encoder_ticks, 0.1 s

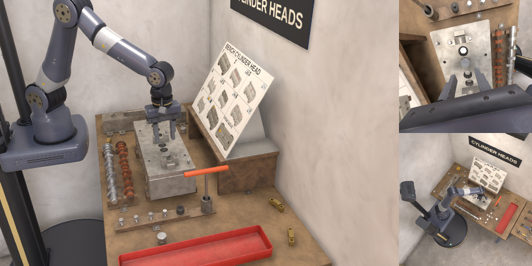R joints 36 36 80 0 64 46, 447 -286 168, 0 0 -100, -99 -13 0, 44. Torso joints 545. Base. Camera 290 -1362 793, 22 84 -49, 97 -26 -1
2463,2461,2956,2048,2772,2575,44,545,0,0,2048

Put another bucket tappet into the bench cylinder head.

2417,2414,2991,2052,2790,2410,44,545,0,0,2048
